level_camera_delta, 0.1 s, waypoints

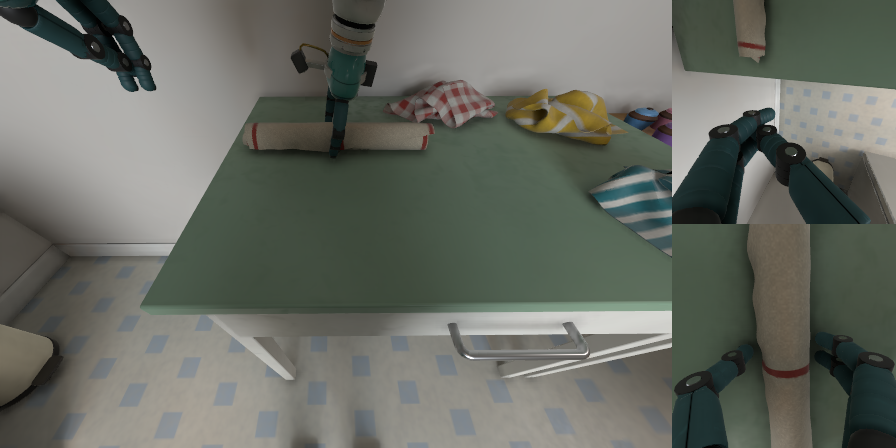R -4 217 424, -16 98 14, -1 -15 99, 68, tips 0 -43 146, 12 42 147, -12 42 147. L -249 91 298, -1 94 35, 0 35 -94, 0, tips 0 -29 138, 12 -18 151, -12 -17 151. Base. Head 0 49. Camera 1041, 0 75 66, 100 0 0

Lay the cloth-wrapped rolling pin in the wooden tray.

R500500499500500499499t500500500i500500500m500500500 L500500500501500500500t500497498i500504500m500504499 B500500500 E499500
